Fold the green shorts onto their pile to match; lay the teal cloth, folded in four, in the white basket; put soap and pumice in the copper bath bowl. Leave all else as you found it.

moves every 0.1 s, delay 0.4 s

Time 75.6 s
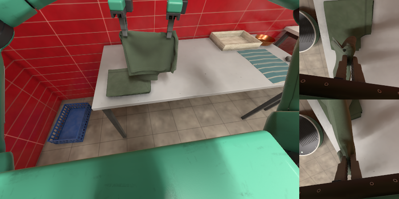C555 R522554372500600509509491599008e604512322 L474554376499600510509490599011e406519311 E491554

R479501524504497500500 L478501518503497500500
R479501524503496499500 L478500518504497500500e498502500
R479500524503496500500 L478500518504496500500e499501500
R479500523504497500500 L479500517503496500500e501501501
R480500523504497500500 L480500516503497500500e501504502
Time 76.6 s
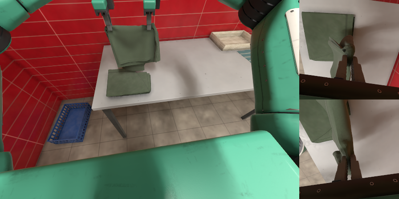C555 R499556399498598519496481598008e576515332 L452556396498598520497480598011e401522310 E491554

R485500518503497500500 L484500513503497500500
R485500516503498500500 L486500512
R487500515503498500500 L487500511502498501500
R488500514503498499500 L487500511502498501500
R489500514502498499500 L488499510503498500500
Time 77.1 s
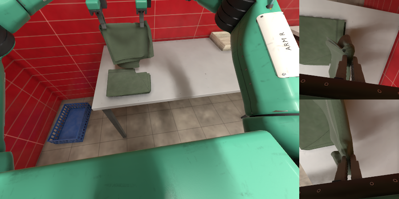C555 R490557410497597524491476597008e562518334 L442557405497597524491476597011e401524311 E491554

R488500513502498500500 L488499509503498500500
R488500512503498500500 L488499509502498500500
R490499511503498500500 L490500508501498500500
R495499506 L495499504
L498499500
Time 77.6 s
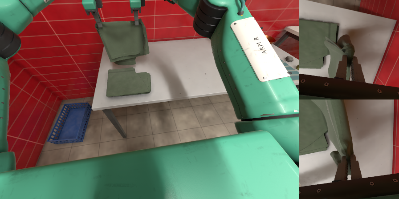C555 R483557419497596527487473595008e547521334 L435557412496596528487472595011e403526312 E491554

hold
R503498497
hold
hold
R502500497 L501498498
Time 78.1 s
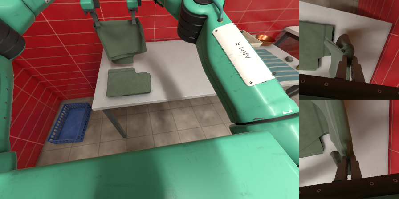C555 R479558423496596529485471594008e535525332 L431558415496596529485471595011e405527313 E491554

R504500496 L502498498
R504499496
hold
hold
hold
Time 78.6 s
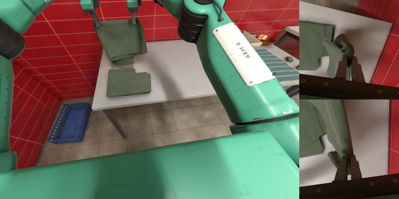C555 R479558423496596529486471594008e536524333 L431558415496596529485471595011e405527313 E491554

hold
hold
hold
R502503495501499500500 L501502496502500501500
R503507493502499500500 L502506493503500501500
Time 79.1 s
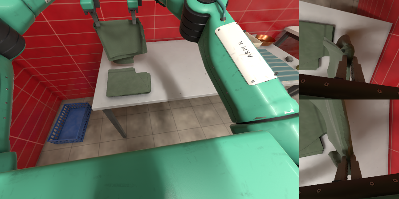C555 R479558423496596529486471594008e537524333 L431558415496596529485471595011e405527313 E491554

R504509492503500500500 L503509492503500501500e489503497
R503509491503500500500 L503509492503500500500
R503510490503499501500 L503509490503500500500
R503510489503499501500 L502511489503500501500
R503511488504500501500 L503511489504500501500
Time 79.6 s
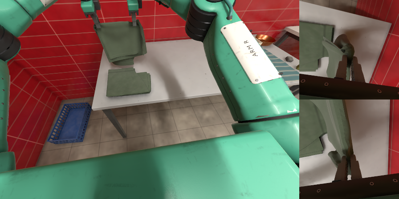C555 R480560422496595531485469594008e542524334 L432560414495595531485468594011e401528312 E491554

R503512487504500501500 L503511488504500501500
R503513486504500501500e517499501 L503512486504500501500
R503513485504500500500 L503513485504500500500
R503512485504500500500 L502513485504500500500
R503512485504499501500 L502512485504500501500
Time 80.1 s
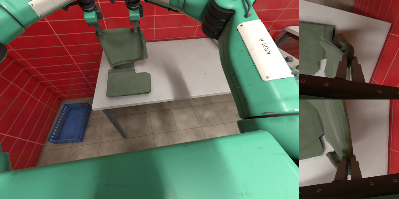C555 R481567417494593537485463592008e555523336 L433567409494592537486462591011e392530308 E491554

R504512485504500501500 L503512485504500501500
R504511485504500501500 L503511486504500501500e490502493
R503510486504500500500 L503509486503500501500e492501494
R502509487503500500500 L503508486503500500500
R502508487503500500500 L502508487503500500500
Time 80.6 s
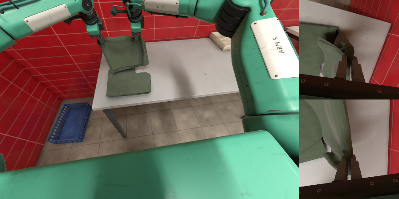C555 R482574410493590544485456588008e565522336 L434574402493589544486455588010e383533303 E491554

R502507488503500501500 L502507488503500501500
R503505489503500501500 L503505489503500501500
R503504490 L503505490
R502502493501500500500
R501500497
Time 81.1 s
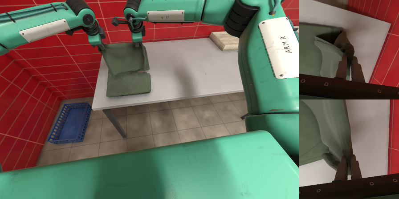C555 R483580403493587550486450585008e571522335 L435580395492586550486449585010e377534299 E491554

L500499499
hold
hold
hold
R501499500
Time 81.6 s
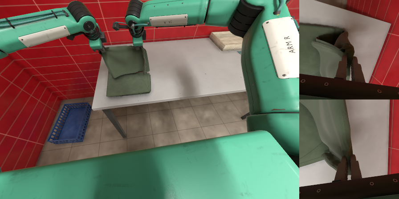C555 R483582400492585551486448584008e574521335 L435582393492585552486448584010e375535298 E491554

R501498501
hold
hold
hold
hold
